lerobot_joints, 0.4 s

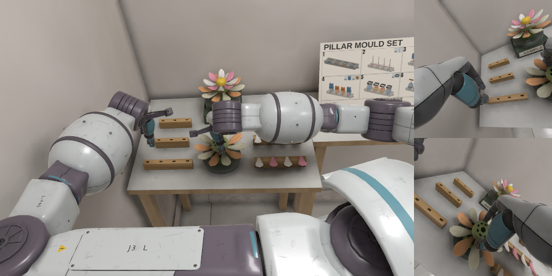R joints 74 -1 -75 89 17 -99 80, 658 262 95, 3 -2 -100, 99 -11 3, 34, tips 21 21 153, 22 93 155, 9 56 78. L joints 108 78 -104 106 -115 47 -141, 683 480 170, 0 0 -100, -100 0 0, 5, tips 21 -40 153, 24 -76 155, 8 -55 93. Torso joints 526. Base. Camera -100 410 928, 68 -10 -72, -25 -96 -11
{"right_j1.pos": 73.5, "right_j2.pos": -0.9, "right_j3.pos": -75.2, "right_j4.pos": 89.5, "right_j5.pos": 17.1, "right_j6.pos": -99.4, "right_j7.pos": 80.3, "right_grip.pos": 28, "right_thumb_x.pos": 21.4, "right_thumb_y.pos": 20.5, "right_thumb_z.pos": 153.3, "right_index_x.pos": 21.5, "right_index_y.pos": 92.9, "right_index_z.pos": 154.9, "right_middle_x.pos": 8.7, "right_middle_y.pos": 56.3, "right_middle_z.pos": 78.2, "left_j1.pos": 108.4, "left_j2.pos": 78.3, "left_j3.pos": -104.2, "left_j4.pos": 106.0, "left_j5.pos": -115.3, "left_j6.pos": 46.9, "left_j7.pos": -141.3, "left_grip.pos": 5, "left_thumb_x.pos": 21.2, "left_thumb_y.pos": -39.5, "left_thumb_z.pos": 153.1, "left_index_x.pos": 23.6, "left_index_y.pos": -76.2, "left_index_z.pos": 154.8, "left_middle_x.pos": 8.3, "left_middle_y.pos": -54.6, "left_middle_z.pos": 93.1, "t1.pos": 525.6, "forward.pos": 0.0, "left.pos": 0.0, "turn_left.pos": 0.0}

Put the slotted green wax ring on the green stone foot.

{"right_j1.pos": 73.4, "right_j2.pos": -0.8, "right_j3.pos": -75.3, "right_j4.pos": 89.4, "right_j5.pos": 17.0, "right_j6.pos": -99.3, "right_j7.pos": 80.4, "right_grip.pos": 16, "right_thumb_x.pos": 22.8, "right_thumb_y.pos": 35.2, "right_thumb_z.pos": 151.4, "right_index_x.pos": 23.5, "right_index_y.pos": 77.5, "right_index_z.pos": 152.6, "right_middle_x.pos": 8.8, "right_middle_y.pos": 56.3, "right_middle_z.pos": 78.1, "left_j1.pos": 108.4, "left_j2.pos": 78.3, "left_j3.pos": -104.2, "left_j4.pos": 106.0, "left_j5.pos": -115.3, "left_j6.pos": 46.9, "left_j7.pos": -141.3, "left_grip.pos": 4, "left_thumb_x.pos": 21.1, "left_thumb_y.pos": -39.6, "left_thumb_z.pos": 153.1, "left_index_x.pos": 24.2, "left_index_y.pos": -75.4, "left_index_z.pos": 154.9, "left_middle_x.pos": 8.0, "left_middle_y.pos": -53.8, "left_middle_z.pos": 92.5, "t1.pos": 525.6, "forward.pos": 0.1, "left.pos": 0.0, "turn_left.pos": 0.0}
